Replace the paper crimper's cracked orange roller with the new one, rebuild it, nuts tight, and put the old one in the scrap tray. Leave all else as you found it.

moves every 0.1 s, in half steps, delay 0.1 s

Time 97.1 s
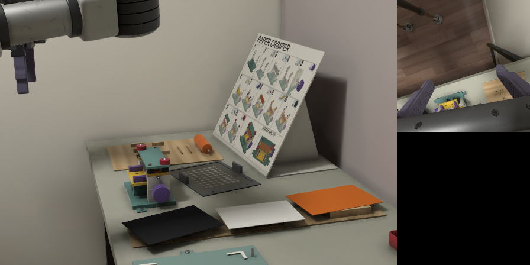C515 R411566579501600500488500599110e472521513

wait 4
R502502500500504500460
R511506493500522500460
R521514486500544502466
R534522481500570502500
R543528475500590500500
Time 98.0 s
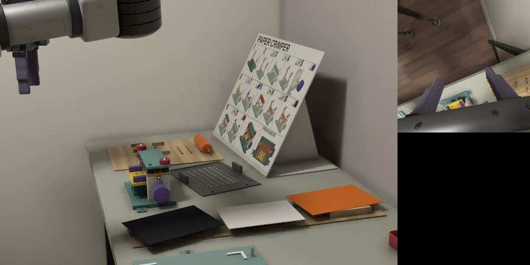C515 R414568577500600500509500600062e474521508

R546530472498598500500
R546530472500600500500e517514446
R549532473500600500500e515512445
R548532471500600500500e512508443
R548532471498602500500e511510446
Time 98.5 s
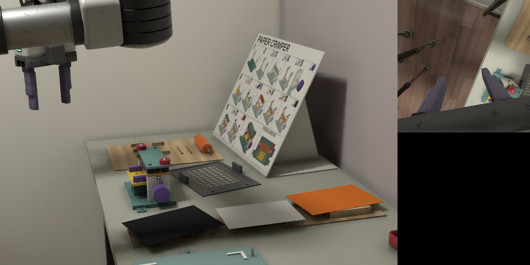C515 R426576569500600500583500556062e478523493

R545528474498598500500
R536524479500578500500
R527518485500556500500
R514510490500532500500
R507504496500516500500
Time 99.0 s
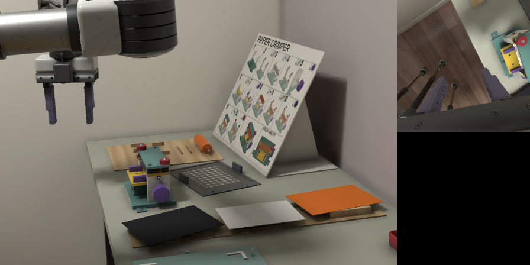C515 R436582564500600500599500489062e479525484

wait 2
R500500500
hold
B501500500
B509501500
B523502500
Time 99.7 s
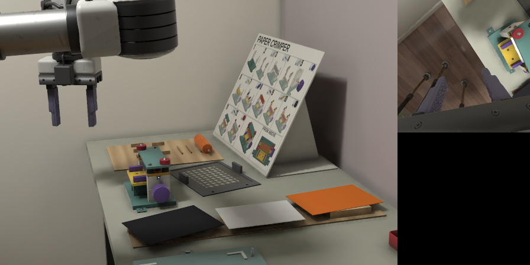C515 R436582563500600500599500486062e480525484

B539503500
B551503499
B557503499
B555504500
B548504500
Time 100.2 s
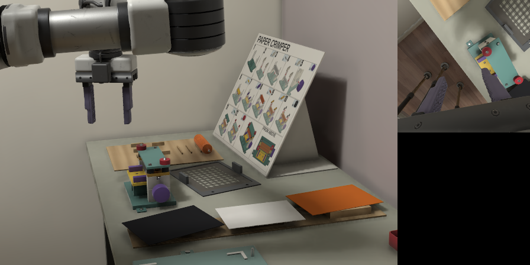C515 R459582567500600500599500485062e505525488

B535503500
B519501500
hold
hold
hold
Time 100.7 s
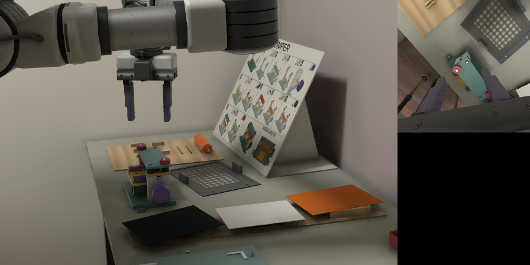C515 R472582570500600500599500486062e515525490

hold
hold
hold
R498506499500544500470
R496512499498590500500
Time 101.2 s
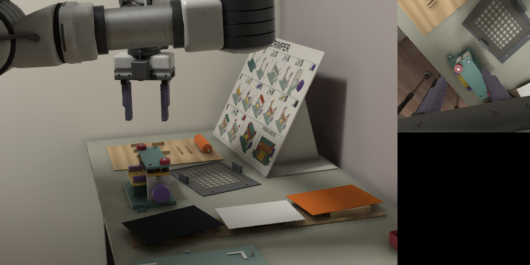C515 R471582570500600500599500483062e514525490

R493516498498614500500
R491518498498616500500e500506502
R491518498500618500500e499510504
R494516500500618500500e500512502
R494514500500618500500
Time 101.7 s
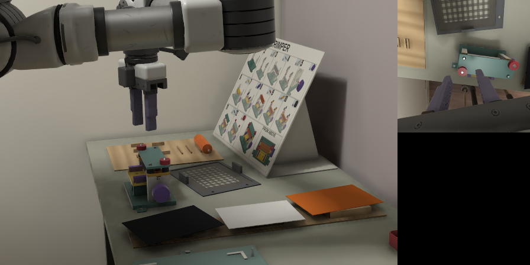C515 R470586569500600500547500412035e514526491

R491518498498618500500
R493516498498610500500
R493512498498596500500
R496508499500564500500
R498504500500534500500
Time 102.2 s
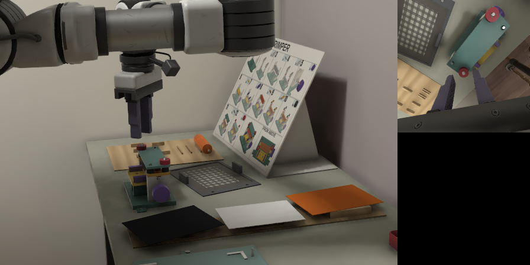C515 R468590569500600500447500415032e514527492

R500502500
R500500500500504500500
hold
hold
R502512501
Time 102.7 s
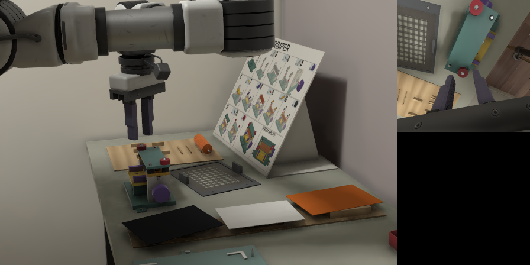C515 R468591569500600500439500421032e514527492

R503524503
R500528502
R498524500
R500514500
hold
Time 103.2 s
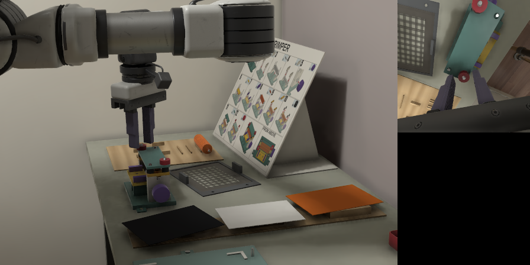C515 R468596569500600500439500421032e514529492

hold
R500500500500500500479
hold
hold
hold
hold
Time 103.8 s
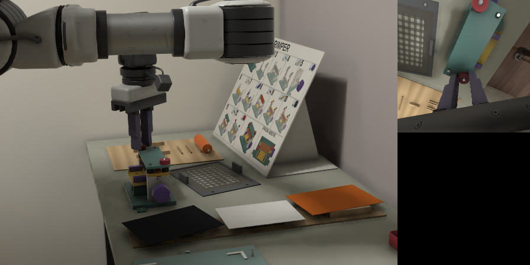C515 R468596569500600500439500421019e514530492

hold
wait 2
R500500500500450500500e500504500
R500500500502400500500
R500500500502376500500
R500500500502376500500
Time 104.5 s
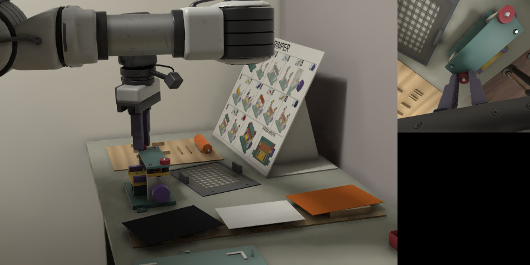C515 R468596569500600500480500402019e514530492

R500500500502376500500
R500500500502374500500
R500500500502374500500
R500500500502374500500
R500500498502374500500
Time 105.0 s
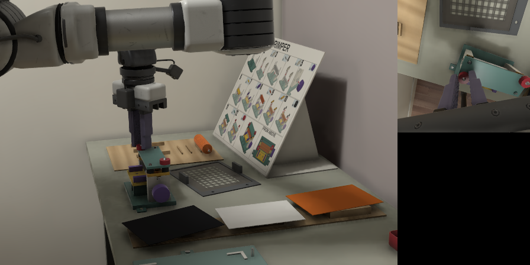C515 R468596570500600500586500448019e514526493

R500500498502374500500
R500500498500376500500e500498500
R501500498500376500500
R501500498500374500500
R501500498500374500500
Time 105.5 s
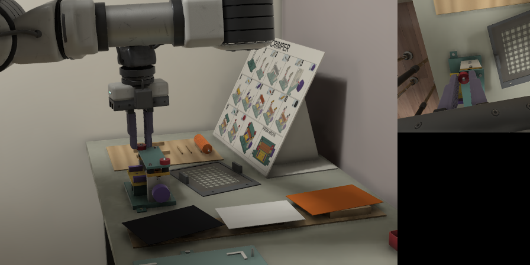C515 R468596570500600500584500555019e514525493

R502500500500376500500e499498502
R502500500500376498500
R502500500501374498500
R502500500502374500500
R502500500502376500500
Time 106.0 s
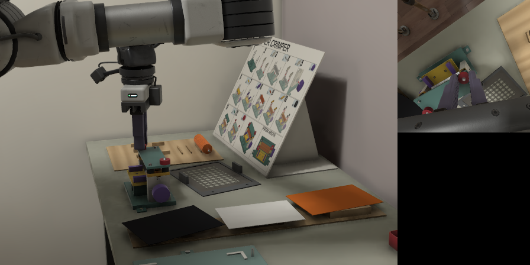C515 R468596569500600500498500600019e514524493

R502500500502376500500
R502500501502374500500
R502500501502374500500
R502500501502376500500
R502500501502376501510
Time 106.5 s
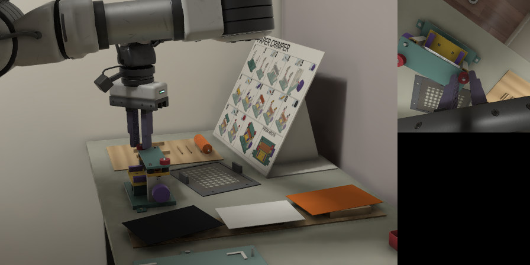C515 R468596569500600499405501532019e514522494

R502500501502374501508
R500500502502382500500
R500500502502424500500
hold
hold
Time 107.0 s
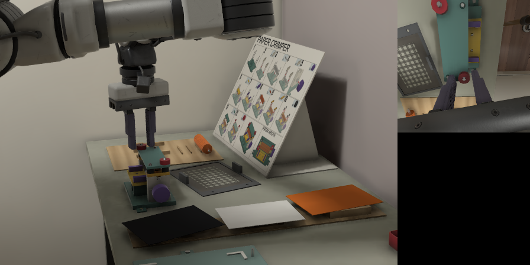C515 R468596569500600500411500455027e514521493

R500498500500500500500
hold
R500500500
hold
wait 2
R500500500500550500500e501510498
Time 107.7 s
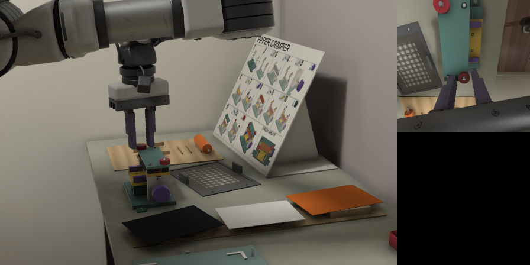C515 R468596569500600500411500455027e514521493

R500500500500600500500
R500500500500622502500
R500500500500624500500
R500500500498626500500
R500500500498626500500
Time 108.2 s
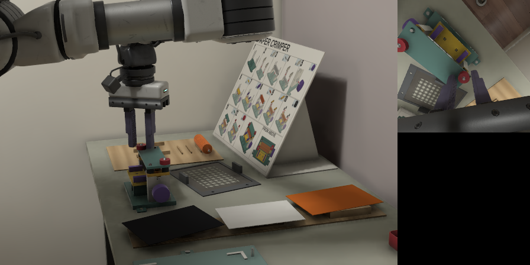C515 R468596569500600500414500552027e514522493

R500500500500626500500e501508498
R500500500500624500500
R500500500500624500500
R500500500500626502500
R500500500500626502500
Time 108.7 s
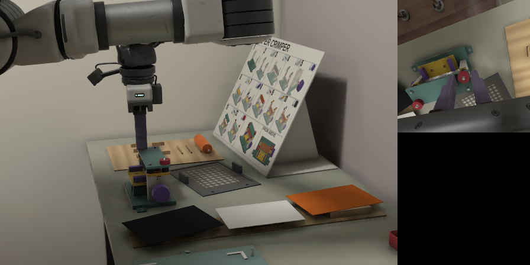C515 R468596569500600500510500600027e514523493

R500500500498624500500
R500500500498624500500e501510498
R500500500500626500500
R500500498500626500500
R500498500500624500500
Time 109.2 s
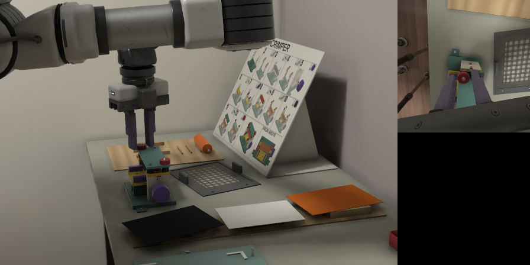C515 R468596569500600500594500535027e514525493

R500500500498624500500e500512502
R500502500498626500500
R500502500500626500500
R500502500500626500500
R500498500500624500500
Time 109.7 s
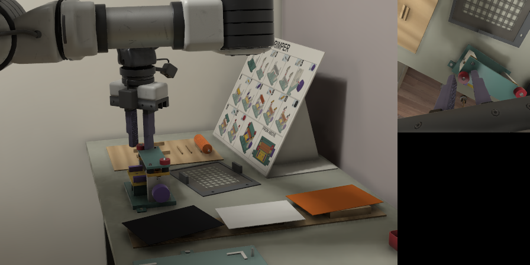C515 R468596569500600500572500431027e514527492

R500500500498624500500
R500500500498626500500
R500500500500626500484
R500500500500624500500
R500500500500616500500
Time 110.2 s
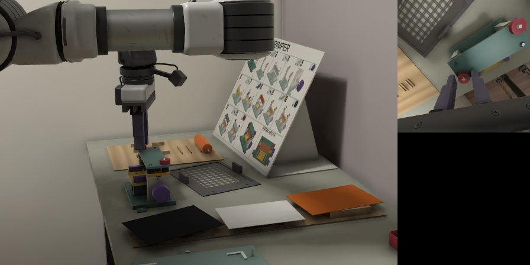C515 R468596569500600500469500405027e514529492

R502500500500576500500
R500500500500530500500
hold
hold
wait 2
R500500500500450500500
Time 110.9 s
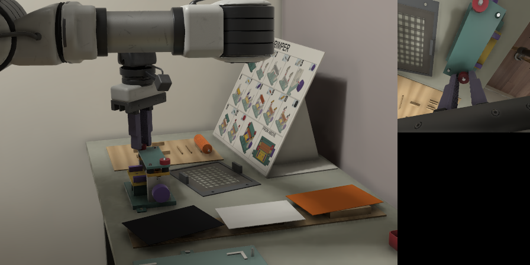C515 R468596569500600500439500421019e514529492

R500500500500400500500
R500500500500378500500
R500498500500376500500
R500498500500376500500
R500498500502376500500
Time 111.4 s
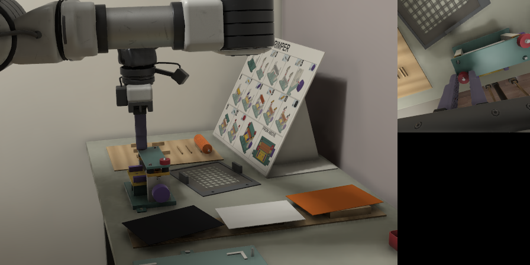C515 R468596569500600500535500406019e514526493

R500498500502376500500
R500498500502374500500
R500498500502374500500
R500498500502374500500e501498496
R500498500500376500500
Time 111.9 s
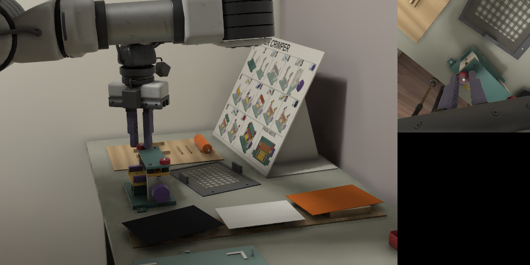C515 R468596570500600500600500490019e514524493

R502498500500376500500
R502498500502376500500
R502498500502374500500
R502498500502374500500
R502498500501376498500
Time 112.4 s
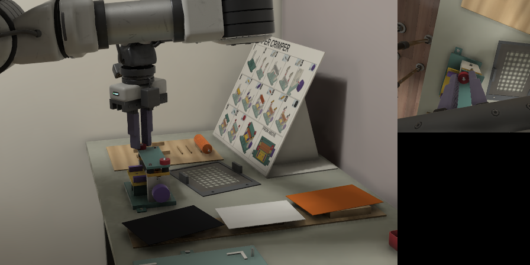C515 R468596569499600500552500585019e514522493

R502498500501376498500
R502498500501376498500
R502498500502374500500
R502498500502374500500
R502498501502376500500
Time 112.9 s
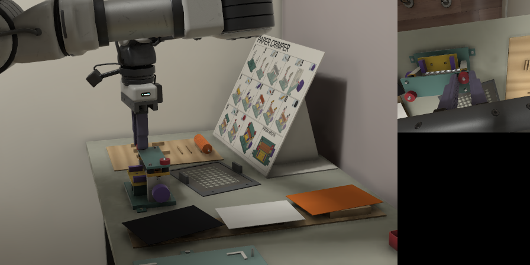C515 R468596569500600499446500584019e514520494

R502498501502376500500
R502498501502376500500
R502498501502374500510
R500498502502374500509
R500498502502384500500
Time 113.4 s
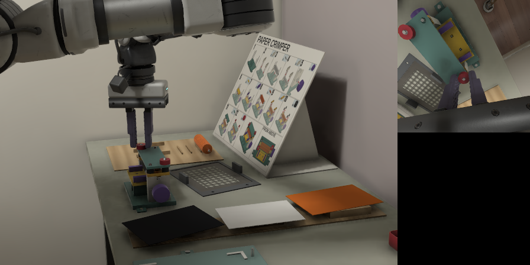C515 R468596569500600500401500488019e514519494

R500498502502426500500
R500498502500470500500
R500500500
hold
hold
hold
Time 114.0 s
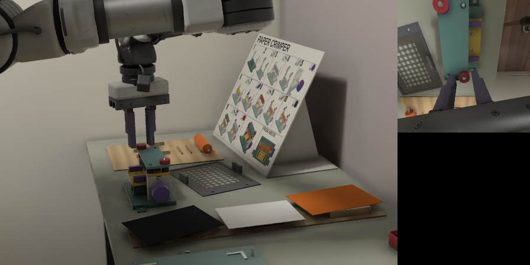C515 R468596569500600500410500456028e514519494

hold
R500500500500550500500
R500500500500600502500e502508493
R500500500500622500500
R500500500500624500500
R500500500500626500500
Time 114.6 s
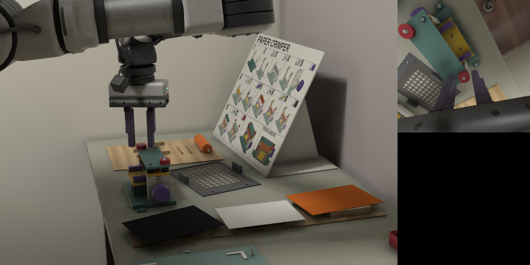C515 R468596569500600500405500532028e514520494

R500500500500626500500e501510498
R500500500500624500500
R500500500500624502500
R500500500500626502500
R500500500498626500500
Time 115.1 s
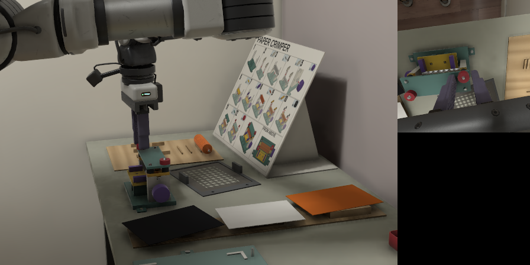C515 R468596569500600501488499599028e514521493

R500500500498626500500
R500500500500624500500
R500500500500624500500e502512493
R500500500500626500500
R500500500498626500500
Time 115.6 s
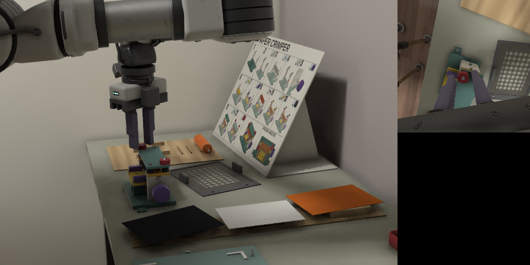C515 R468596569500600500584500554028e514523493

R500498500500624500500
R500500500500624500500e501508498
R500502500500626500500
R500502500500626500500
R500502500498624500500
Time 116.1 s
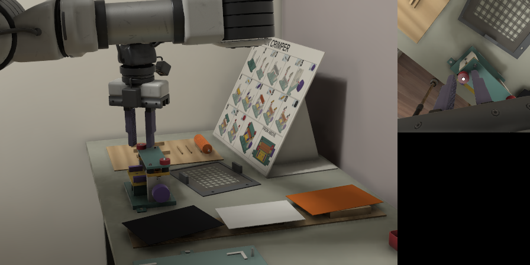C515 R468596569500600500585500447028e514524493

R500498500500624502500e501514496
R500500500500626500500
R500500498498626500500
R500500500498626500483
R500500500500624500500
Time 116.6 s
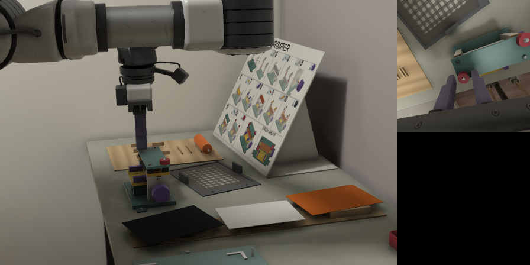C515 R468596569500600500489500401028e514527492

R500500500500616500500
R500500500500576500500
hold
hold
R500500500500500500500
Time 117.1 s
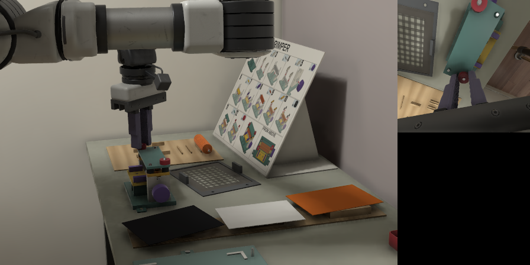C515 R468596569500600500438500421018e514528492

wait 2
R500500500500450500500e500502500
R500500500500400500500
R500500500500376500500
R500500500500376500500
R500500500500376500500
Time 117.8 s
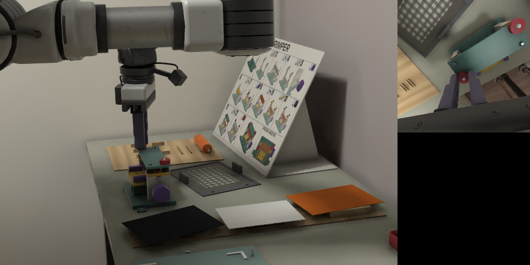C515 R468596569500600500512500401018e514526493

R500500500502376500500
R500500500502374500500
R500500500502374500500
R500500500500374500500e501498498
R500500500500374500500
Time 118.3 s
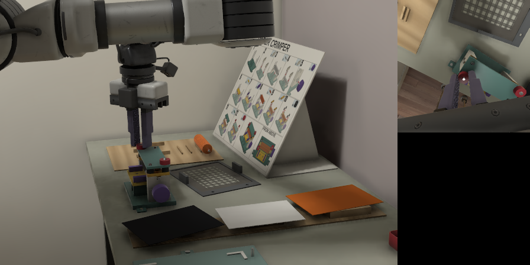C515 R468596569500600500595500468018e514524493

R502500500502376500500
R502500500502376500500
R502500500502374500500
R502500500500374498500
R502500500501376498500
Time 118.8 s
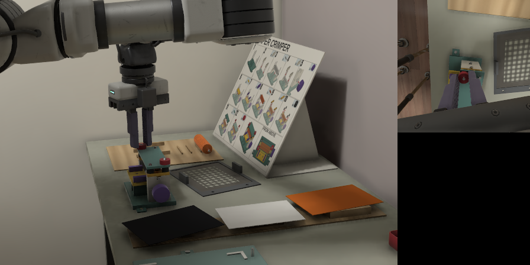C515 R468596569500600500570500571018e514522493

R502500500501376498500
R502500500502374500500
R502500500502374500500
R502500500502376500500
R502500500502376500500
